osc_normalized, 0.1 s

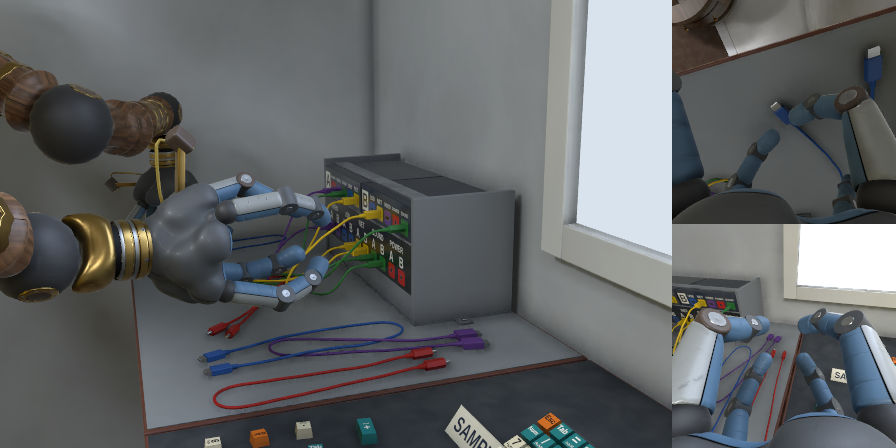R 640 -303 1011, 96 25 -9, 12 -70 -71, 55, tips 0 -37 179, 37 0 179, 0 37 178, -37 0 179. L 529 379 826, 0 1 -100, -51 86 0, 23, tips 0 22 163, 146 0 158, 0 -21 162, -145 0 159. Base. Camera 460 -1056 1209, 27 93 -23, 96 -29 -3

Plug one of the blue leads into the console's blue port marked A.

[0.000, 0.000, 0.000, 0.000, 0.000, 0.000, 0.44, 0.000, 0.000, 0.000, 0.000, 0.000, 0.000, 0.000, 0.000, 0.000, 0.000, 0.000, 0.000, 0.000, -0.008, -0.027, -0.011, -0.007, -0.025, 0.76, 0.000, 0.000, 0.000, 0.000, 0.000, 0.000, 0.000, 0.000, 0.000, 0.000, 0.000, 0.000, 0.000, 0.000, 0.000]
